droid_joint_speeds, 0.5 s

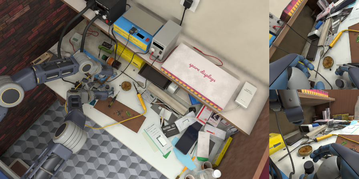R joints 6 72 38 81 49 -67 18, 915 -40 38, 83 18 -53, 21 -98 0, 41, tips 13 12 105, 20 65 105, 5 65 105, -8 33 53. L joints 5 63 35 51 -19 36 -21, 920 -36 140, 3 -1 -100, -81 58 -3, 21, tips 14 -16 91, 14 -63 92, 5 -36 62, -9 -33 55. Torso joints 469. Camera 467 -397 1248, 40 17 -90, 59 -80 11

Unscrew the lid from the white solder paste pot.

[-0.02, 0.06, -0.02, -0.04, -0.03, 0.00, 0.03, 0.51, 0.000, 0.000, 0.000, 0.000, 0.000, 0.000, 0.000, 0.000, 0.000, 0.000, 0.000, 0.002, 0.00, 0.22, 0.09, -0.19, 0.01, 0.10, -0.26, 0.74, 0.000, 0.000, 0.000, 0.000, 0.000, 0.000, 0.000, 0.000, 0.000, 0.000, 0.000, 0.000, 0.000]
